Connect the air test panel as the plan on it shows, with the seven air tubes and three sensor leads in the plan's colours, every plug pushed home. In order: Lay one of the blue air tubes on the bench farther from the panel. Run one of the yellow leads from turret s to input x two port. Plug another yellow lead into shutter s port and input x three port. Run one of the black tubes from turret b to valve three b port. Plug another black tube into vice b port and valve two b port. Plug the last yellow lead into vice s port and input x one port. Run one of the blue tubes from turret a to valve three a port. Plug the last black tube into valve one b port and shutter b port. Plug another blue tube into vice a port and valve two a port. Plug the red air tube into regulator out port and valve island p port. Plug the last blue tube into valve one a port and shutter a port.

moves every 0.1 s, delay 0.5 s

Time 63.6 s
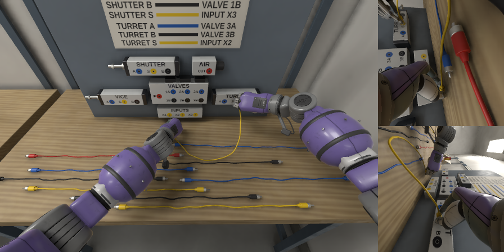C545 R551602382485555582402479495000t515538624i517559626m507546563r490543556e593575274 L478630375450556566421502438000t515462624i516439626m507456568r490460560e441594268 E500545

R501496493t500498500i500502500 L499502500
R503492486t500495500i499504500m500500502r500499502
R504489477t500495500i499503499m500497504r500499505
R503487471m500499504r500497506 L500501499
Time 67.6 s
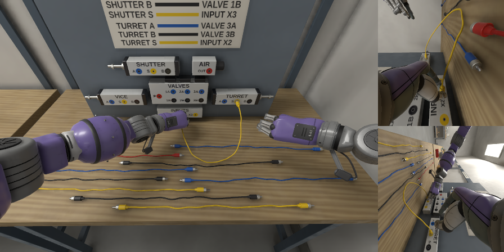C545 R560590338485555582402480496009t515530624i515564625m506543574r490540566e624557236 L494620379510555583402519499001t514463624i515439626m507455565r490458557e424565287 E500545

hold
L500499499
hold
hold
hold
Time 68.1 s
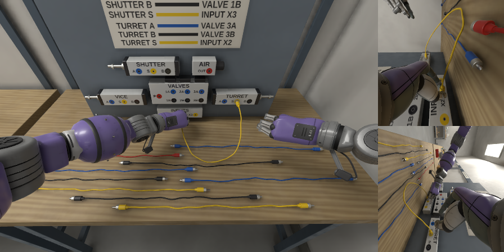C545 R560590338485555582402480496009t515530624i515564625m506543574r490540566e624557236 L494620379510555583402520499001t514463624i515439626m507455565r490458557e425565287 E500545

L499500502t501489496i502512496
L499500503t502485495i503515495m500500499
L500500503r500499499
L500501503
L499500504m500500499
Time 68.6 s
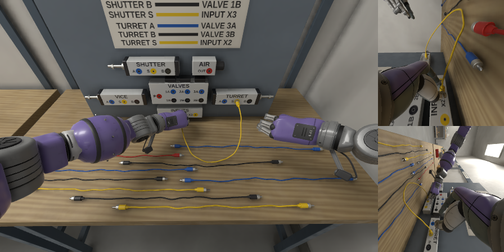C545 R560590338485555582402480496009t515530624i515564625m506543574r490540566e624557236 L494620379510555583402519499001t514463624i515439626m507455565r490458557e425565287 E500545

L499500504t502485495i502517494
L499500505t502482493i502520492
R500500500 L499500506t503479492i503522491
L498500506t503476490i504525489
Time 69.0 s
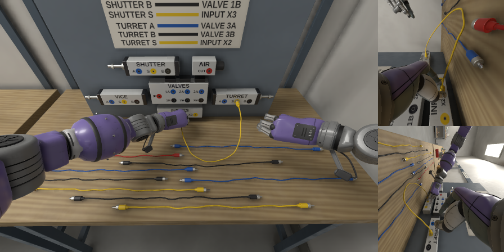C545 R559590338485555582402480496009t515530624i515564625m506543574r490540566e624557236 L494620380510555583402520499000t515462624i517440626m507455564r490458557e425564288 E500545

L498500506t503473488i504527487
L498500506t503471486i502530484
L498500507
L498500508i505530485
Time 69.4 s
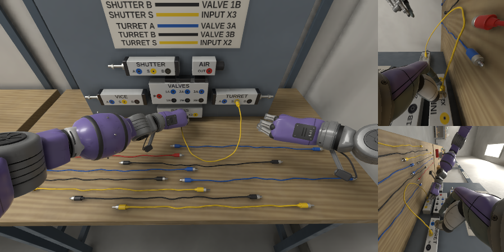C545 R560590338485555582402480496009t515530624i515564625m506543574r490540566e624557236 L494620381510555583402520499000t515462624i516440625m507455563r490457556e426563289 E500545

L498500509
L497500509
L497500510
hold
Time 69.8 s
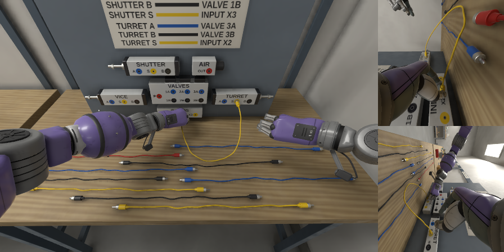C545 R559590338485555582402480496009t515530624i515564625m506543574r490540566e624557236 L494620382511555583402520499000t515461624i517440625m507455563r490457556e427562290 E500545

hold
hold
Re498507498
Re495514497
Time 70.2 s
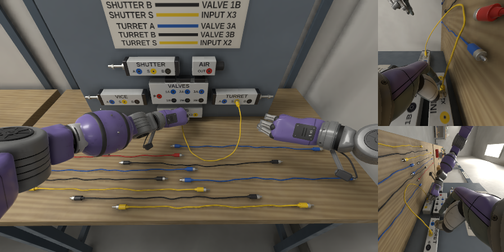C545 R559590338485555582402480496009t515530624i515564625m506543574r490540566e624557237 L494620383511555583402520500000t515461624i516440625m507455563r490457556e429562291 E500545

Re493518496
Re492519496 Lt502477490i504525489
R503502499499502500500 L497500503t500491497i501510497
R505502497499505499500 L497500500t500501500i499500500
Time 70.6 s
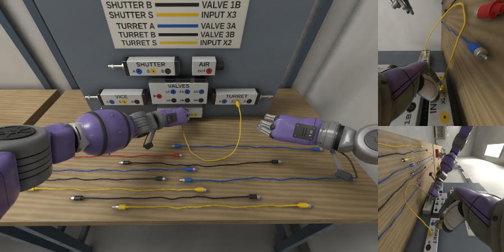C545 R560590338485555582402480496009t515530624i515564625m506543574r490540566e624557237 L494620383511555583402520500000t516461624i516440625m507455563r490457556e429561291 E500545

R508502495499507499500 L498500500i500499500
R509502492500508499500 L498499500t500502500i500499500
R510502490500509499500e511472491 L498496494500499500500t500503500i500500499
R511502489499511499500e510471491 L498493487t500504500i500498499
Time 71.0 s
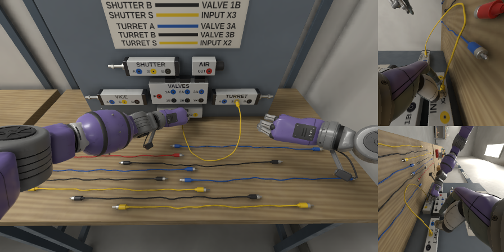C545 R559590338485555582402479496009t515530624i515564625m506543574r490540566e621564235 L494620383511555583402520500000t516461624i516440625m507455563r490457556e429561291 E500545

R511502488499511499500e505486487 L498491481500498500500
R510502488499511499500e498511479 L499489478500496500500
R513503488498513499500e491531472 L501490474499494500500t500504500i500501500m500501505r500502504
R518503487499515499500e484540468 L501489470499490501500i499502500m500501506r500503506
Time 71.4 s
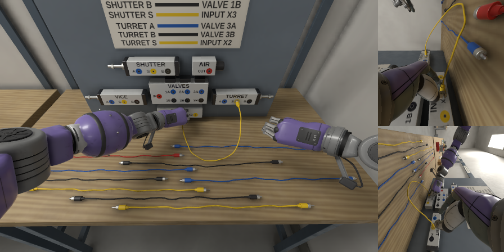C545 R563591335494556583402481506009t515530624i515564625m506543574r490540566e624559231 L494620382510555583402519499002t516463624i516436626m507455563r490457556e428562290 E500545

R519503486499516498500e480541467 L500491467499486502500m499500506r500503507e502547460
R519504485498517498500e476540470 L500492465499483502500m499500502r500501506e510544460
R518503485498517498500e475536474 L500492466500482502500t500501500m500500502
R518504485498516498500e475532477 L500494465499481502500m500500502
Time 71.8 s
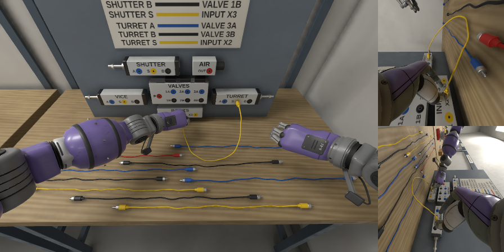C545 R569592330508557582404482522009t515530624i515564625m506543574r490540566e627553226 L493616374506556583402519494007t516466624i516434625m507455563r490457556e420568283 E500545

R518504485499516498500e474529480 L500494464499481502500
R517504485499516498500 L500495464499481502500m500500502
R517503486498516498500 L499496465499481502500m500500502
R517504487498516498500 L498498464498481501500m500500502
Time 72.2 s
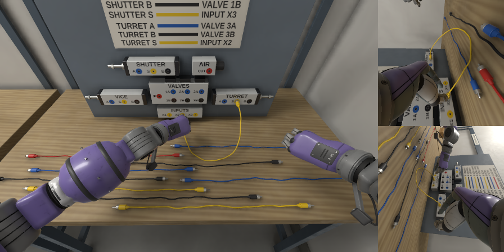C545 R576593325525558577410485541009t515530624i515564625m506543574r490540566e619569213 L493612362491557581404517478009t515470624i515436625m506456569r490460564e420586267 E500545

R517504487498516498500 L497498464498481501500m500500502
R517504486499516498500 L496498464499481502500
R517503486499516498500 L496498465499482502500
R518504486498516498500 L497499465498482502500e520507487
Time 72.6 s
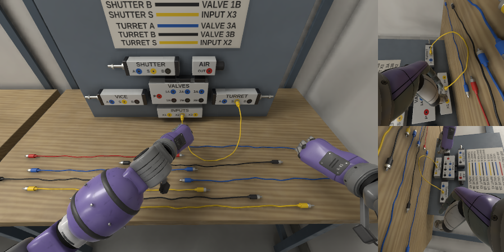C545 R585595317546559566424488564009t515530624i515564625m506543574r490540566e609581204 L491610345466558574415513450009t515470624i515436625m506456572r490460565e428598254 E500545

R518504487498516498500 L497499466498482502500e519505490
R518504487498516498500 L497498465498481503500e523505487
R518504486499516498500 L497499465498482502500
R518504486499516498500 L497498466499482502500
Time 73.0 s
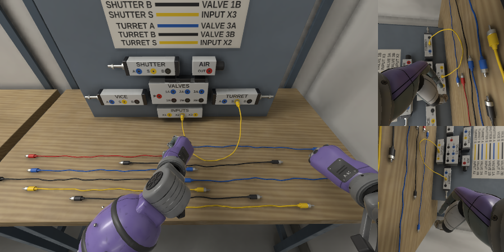C545 R594596311561559552440491580009t515530624i515564625m506543574r490540566e599589199 L487609329446559560431511428009t515470624i515436625m507457574r490460565e439606243 E500545

R517507488498515498500 L496500468498482502500e527504480
R514510490498514498500 L497502471498482502500
R512515492499513499500 L499505477498484503500
R509520494499513499500 L500507484499485503500
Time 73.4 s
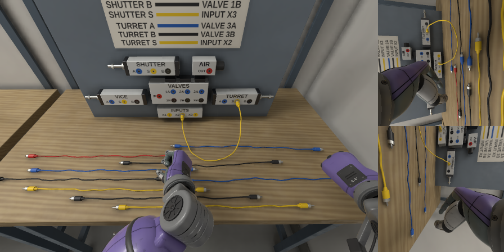C545 R602598304573559535460495592009t515530624i515564625m506543574r490540566e591594198 L484608314431559542453507412009t515470624i515436625m507457574r490460565e447608236 E500545

R505523497499511499500 L500510491499487502500
R502523499499508499500 L501511497499489501500e510499504
R501521500499506499500 L501511499499491501500e505499510
R500517500500504499500 L501509501499493501500e502499512
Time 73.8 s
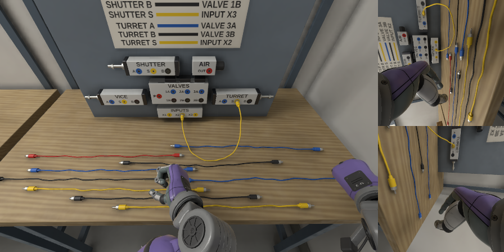C545 R609601299580557518480497598009t515530624i515564625m506543574r490540566e583599198 L481608300421558521477504403009t515470624i515436625m507457574r490460565e456610228 E500545

R500512500 L501507501499495500500e501499508
R500506500500501500500
hold
hold
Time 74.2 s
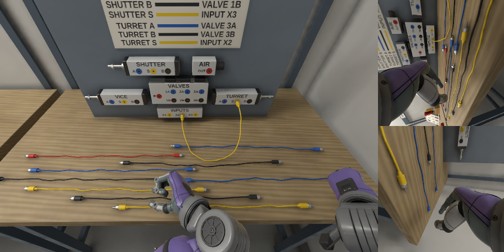C545 R611611297582557505495499600009t515530624i515564625m506543574r490540566e574603200 L481613296417556505495502400009t515470624i515436625m507457574r490460565e463609227 E500545

hold
B500502500
B500507500
B500515500
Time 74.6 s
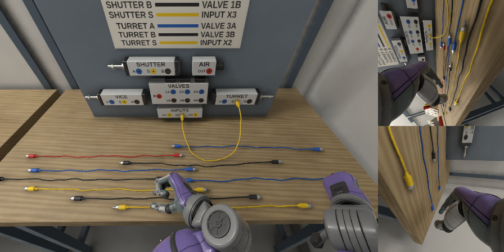C545 R611615297583556503498499600009t515530624i515564625m506543574r490540566e571604200 L481615296417556499501501400009t515470624i515436625m507457574r490460565e463609231 E500545

R498499500 B500523500
B500529500
B500532500
L499500500 B500533500
B500530500
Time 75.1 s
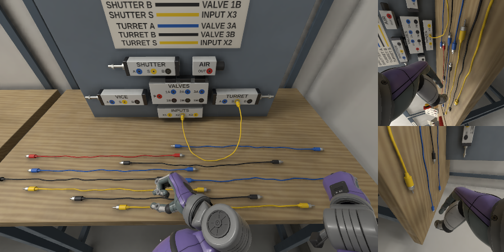C545 R611615297583556502498499600009t515530624i515564625m506543574r490540566e570604200 L481615296417556499501501400009t515470624i515436625m507457574r490460565e463609231 E500545

B500527500
B500520500
B500513500
hold
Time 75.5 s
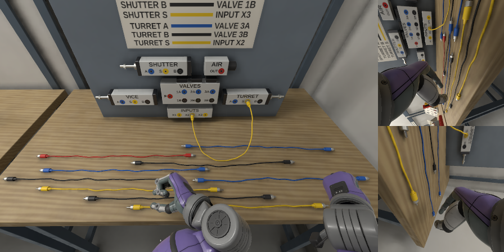C545 R611615297583556502498499600009t515530624i515564625m506543574r490540566e571604200 L481615296417556499501501400009t515470624i515436625m507457574r490460565e463609231 E500545

hold
R502502500 L502501500 B500500500
R500506500 L500505500
R499510500 L499510500
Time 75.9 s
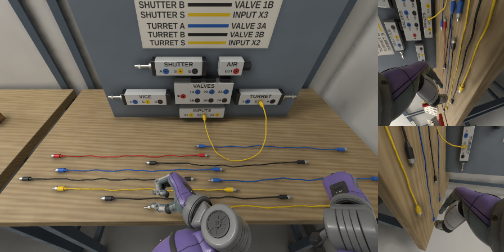C545 R611614297583556502498499600009t515530624i515564625m506543574r490540566e571604200 L481615296417556500501501400009t515470624i515436625m507457574r490460565e464609231 E500545

R500515500 L500514500
R501517501 L502516500
R500515501e500499497 L501514500
R500512500e505498497 L500512500
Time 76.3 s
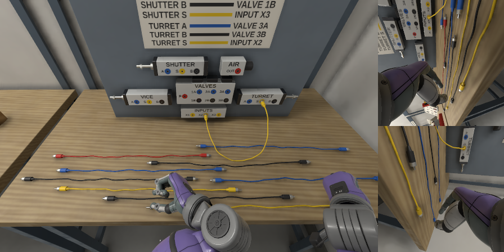C545 R611615297583556502498499600009t515530624i515564625m506543574r490540566e570604200 L481615296417556499501501400009t515470624i515436625m507457574r490460565e463609230 E500545

R500506500e505498498 L501507499
hold
L500500500
hold
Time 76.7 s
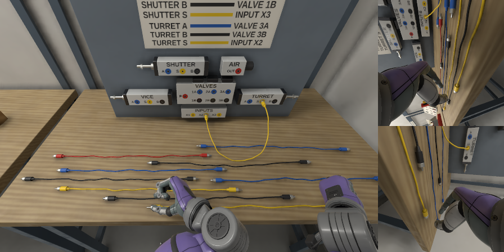C545 R611620297583556502498499600009t515530624i515564625m506543574r490540566e569604199 L481620296417556499501501400009t515470624i515436625m507457574r490460565e463609229 E500545

hold
hold
R500505500 L500504500
R500510500 L499509500501499500500
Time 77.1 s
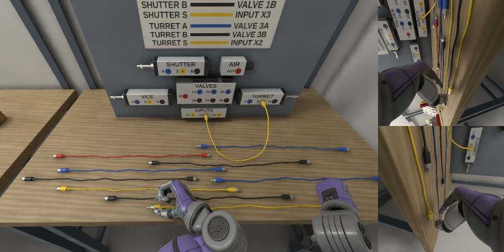C545 R611624297583556502498499600009t515530624i515564625m506543574r490540566e570603198 L481624295417556499501501400009t515470624i515436625m507457574r490460565e462609228 E500545

R499513500 L499513501
R499513500 L499513501
R500511500e501499499 L500510500
R500508500e506498499 L500507500
L500504500
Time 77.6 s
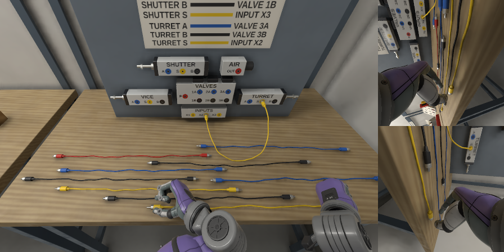C545 R611624297583556502498499600009t515530624i515564625m506543574r490540566e570603198 L481624296417556499501501400009t515470624i515436625m507457574r490460565e462609228 E500545

hold
R500501500t501500501
Lt501495499i501505499m500500499
Rt501501500i500498500 Lt502490498i502510498m500500497r500500497
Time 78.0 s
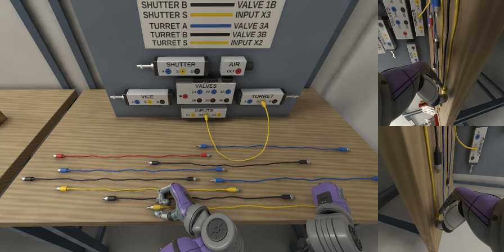C545 R611629297583556502498499600009t515530624i515564625m506543574r490540566e569604198 L481629296417556499502501400009t515470624i515436625m507457574r490460565e462610227 E500545

Rt501505500i500495500 Lt502486496i502514496
L500501500t502489497i502512496m500500497r500500497
Rt501505500i501494500 Lt501490497i502512496m500500497r500500497
Rt501505500i501493500 Lm500500497
Rt501505500i501493500 L500501500499500500500m500500497r500499497
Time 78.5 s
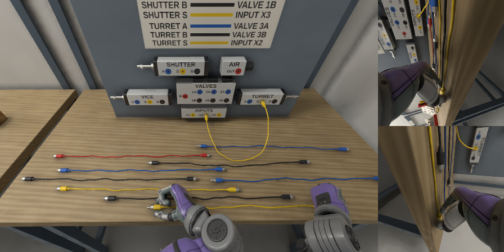C545 R611630297583556502498499600008t514530624i515564625m506543574r490540566e570603198 L481630296417556499502501400008t514470624i515436625m507457573r490460565e462610227 E500545

Rt501502499i501495498 Lm500500497r500499497
Rt501508497i502490496m500500499r500500499 Lt502490497m500500497
Rt502513495i503484494m500500497r500500497 Lm500500497r500499498
Rt502515495i503483494
